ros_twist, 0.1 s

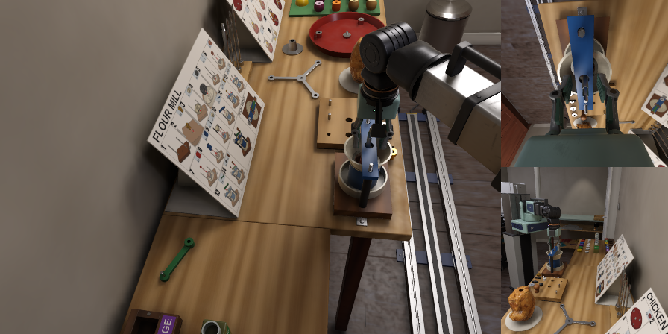R 596 -223 171, 0 0 -100, 86 51 0, 44. Camera 377 333 779, 48 -44 -76, -76 -64 -11

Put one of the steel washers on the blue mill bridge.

twist: {linear: {x: 0.005, y: -0.031, z: 0.195}, angular: {x: 0.00, y: 0.00, z: -0.44}}
gripper: {position: 0.044}
